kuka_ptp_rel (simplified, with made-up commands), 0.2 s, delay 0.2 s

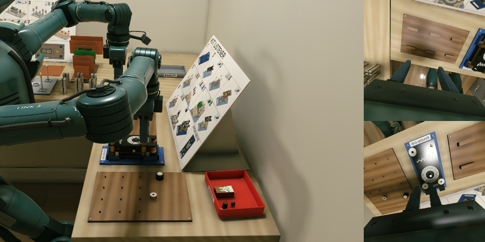R joints 100 9 -92 89 -80 89 86, 427 37 77, 0 0 -100, 10 100 0, 22. L joints 119 70 -100 124 108 -99 54, 347 285 131, 0 0 -100, -2 -100 0, 68. Torso joints 281. Base. Camera 409 -849 584, 12 88 -46, 99 -9 7

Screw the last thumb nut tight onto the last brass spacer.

R: PTP_REL {A1 -1.05, A2 7.61, A3 1.35, A4 4.49, A5 -1.04, A6 1.55, A7 -25.87}
L: PTP_REL {A1 0.00, A2 0.14, A3 0.00, A4 0.05, A5 -0.02, A6 0.00, A7 -0.09}
